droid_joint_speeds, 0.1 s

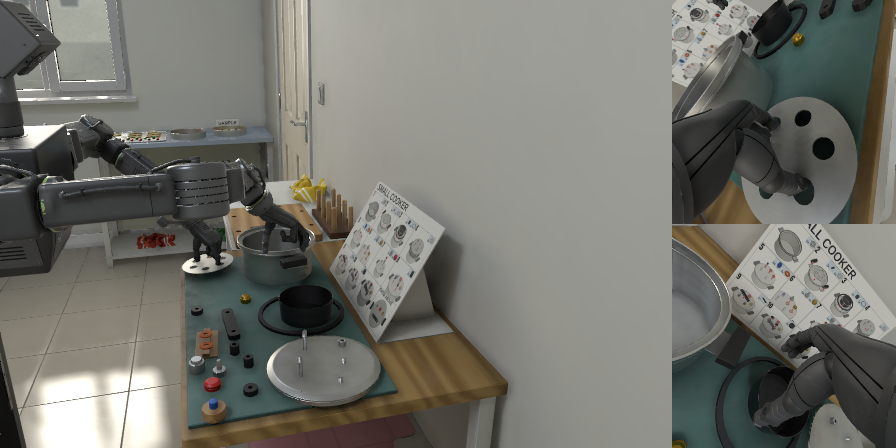R joints 93 6 -102 86 56 -74 88, 564 73 152, 0 0 -100, 100 0 0, 75, tips 13 -4 104, 20 83 105, 6 83 105, -8 34 55, -18 33 50. L joints 95 87 -130 117 81 -22 -12, 393 328 23, 0 0 -100, -76 65 0, 33, tips 13 -6 104, 13 -68 105, 5 -37 55, -8 -34 50, -18 -33 45. Torso joints 714. Base. Camera 375 -1097 624, 24 91 -33, 97 -26 0

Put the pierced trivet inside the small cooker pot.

[0.00, 0.00, 0.00, 0.01, 0.00, 0.00, 0.00, 0.07, 0.000, 0.000, 0.000, 0.000, 0.000, 0.000, 0.000, 0.000, 0.000, 0.000, 0.000, 0.000, 0.000, 0.000, 0.000, 0.11, 0.14, 0.11, 0.12, 0.09, -0.23, -0.07, 0.77, 0.000, 0.000, 0.000, 0.000, 0.000, 0.000, 0.000, 0.000, 0.000, 0.000, 0.000, 0.000, 0.000, 0.000, 0.000, 0.000, 0.000, 0.000, 0.00]
